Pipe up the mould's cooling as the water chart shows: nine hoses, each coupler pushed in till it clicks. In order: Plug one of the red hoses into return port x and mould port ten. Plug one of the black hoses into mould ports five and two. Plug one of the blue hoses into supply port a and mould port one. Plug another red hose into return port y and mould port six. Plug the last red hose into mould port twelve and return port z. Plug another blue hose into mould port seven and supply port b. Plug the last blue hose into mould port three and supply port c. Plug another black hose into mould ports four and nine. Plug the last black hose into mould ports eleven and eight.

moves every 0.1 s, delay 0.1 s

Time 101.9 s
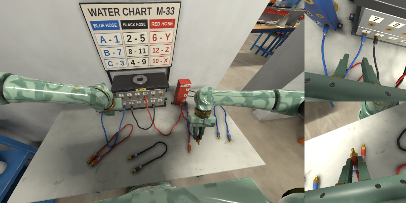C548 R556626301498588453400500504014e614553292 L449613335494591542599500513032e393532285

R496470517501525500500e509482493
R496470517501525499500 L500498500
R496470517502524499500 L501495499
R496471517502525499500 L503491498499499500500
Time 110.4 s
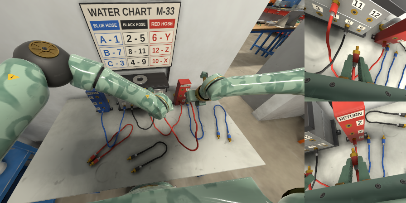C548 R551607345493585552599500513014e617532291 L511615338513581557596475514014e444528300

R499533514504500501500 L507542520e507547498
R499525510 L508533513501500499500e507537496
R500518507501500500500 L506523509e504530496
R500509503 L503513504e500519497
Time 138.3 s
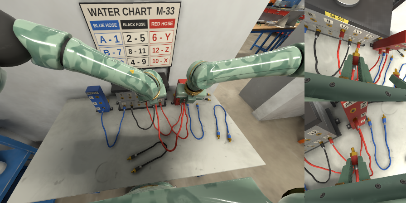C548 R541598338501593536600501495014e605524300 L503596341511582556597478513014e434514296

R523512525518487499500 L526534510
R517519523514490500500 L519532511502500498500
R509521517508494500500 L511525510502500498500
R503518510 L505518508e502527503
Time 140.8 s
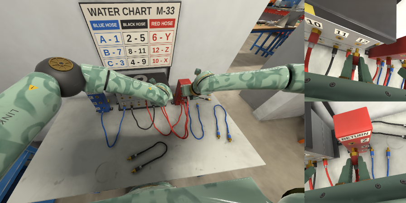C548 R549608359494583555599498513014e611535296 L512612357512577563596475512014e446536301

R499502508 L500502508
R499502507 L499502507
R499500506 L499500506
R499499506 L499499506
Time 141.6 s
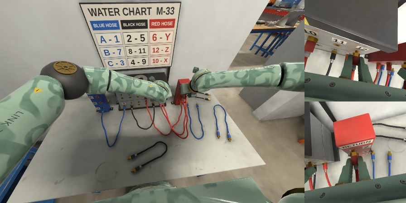C548 R548609364494583555599498513014e608535299 L512613362512577563596475512014e447539301

hold
R498500506 L500500506
R498500510 L499500510
R498500512 L499500513e502500499
R497500514 L499500515
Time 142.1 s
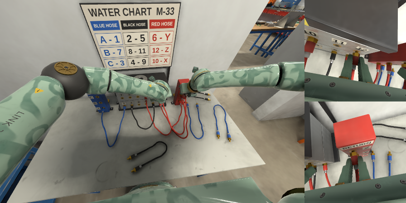C548 R548609365495584555599498512014e607535300 L512613363512577562596476513014e447539302

R498500514
hold
hold
hold
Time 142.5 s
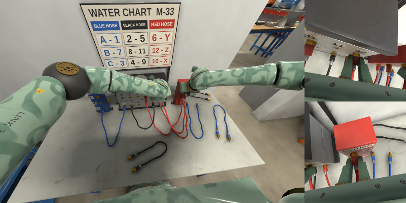C548 R548609367495584554599498513014e606535301 L512613365512578562596476513014e448539302

hold
hold
R499499504501500500500 L500499505501500500500
R500499500501500500512 L500499500500500500511
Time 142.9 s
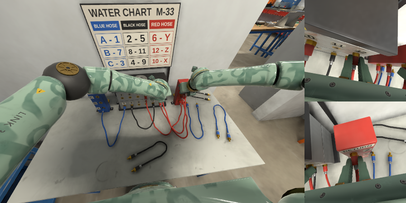C548 R548609366495584554599498513014e606535301 L512613365512578562596476512014e448539302

R500499499 L500499499
R500500499500500500500
hold
R500497498 L499497499
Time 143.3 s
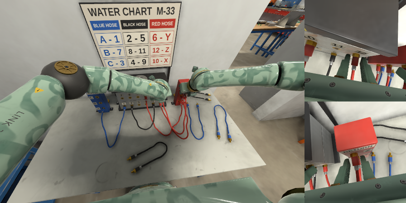C548 R548609365495584554599498513026e607535299 L512613363512578562596476513025e448538301

R500487498 L497489497
R504475497500502500504 L493479493499499500503
R519472496500508500500e511483489 L483471485496497501500
R535481497500515500500 L472469477492494501500
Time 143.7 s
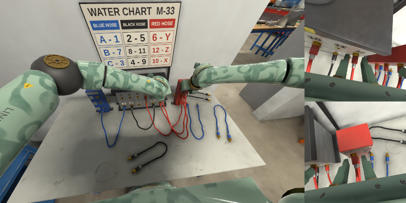C548 R550602364496584554599498510030e609533298 L510607361511578561596476514028e445535300

R549507501501518501500 L462478468487489501500e470467495
R556531504501518501500 L454491461482486501500e469473494
R557548505502516500500 L450500459479484500500e467479493
R551552504503512500500 L450503459477482498503
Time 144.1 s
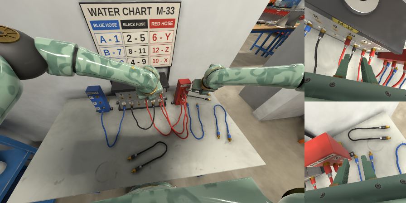C548 R570607365508583555599500486030e615533292 L494600347503589546592480533028e433522299

R537552502503508500500 L450504459477481497500
R523551501501505500500 L450503460478481496500
R511541500 L450501463479480494500
R503530499 L451500465479479492500
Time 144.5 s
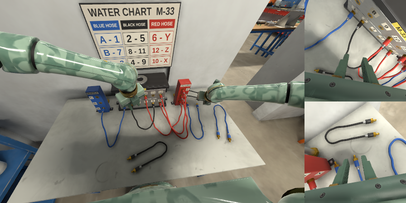C548 R584629366514582555597500475030e617544291 L473601331500598518579489560031e416518294

R499516499501500500500e495507504 L455498468481480492500
Re497500503 L462498473484483492500
L471501480488487493500
L481503487492491495500
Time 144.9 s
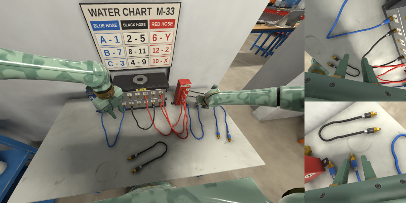C548 R584635366514582556597500475030e615547292 L456601319511599495559497580031e397519285

L490502493
L497501497498498500500
L500500499
hold
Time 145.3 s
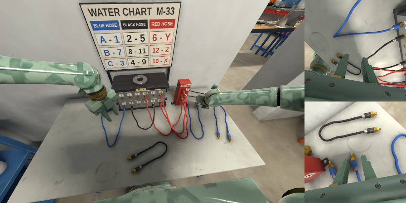C548 R584635366514582556597500475030e615547292 L453602316515598491554500584031e391521281

hold
R498502500500497500500
R497506500499494500500
R497513500499494500500
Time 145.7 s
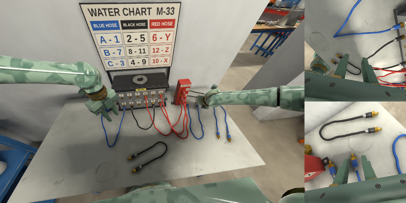C548 R584636366513582556597500478030e615547292 L453602316515598491554500584031e392520282

R497518500499495500500
R497518499499496500500
R498513499
R500508499
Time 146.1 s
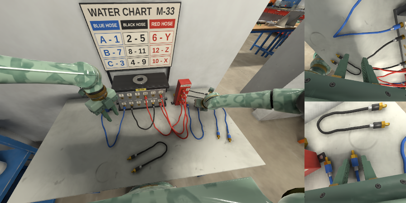C548 R583643366509583555599500484030e613550293 L453602316515598491554500584031e392520281

R500505499
R500503500
L500500500
hold
R500503500500500500470
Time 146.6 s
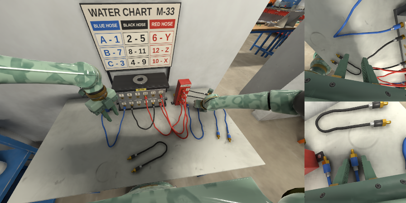C548 R583644367509582556599499485030e613552294 L453602317515598491554500584031e392521282

hold
hold
hold
hold
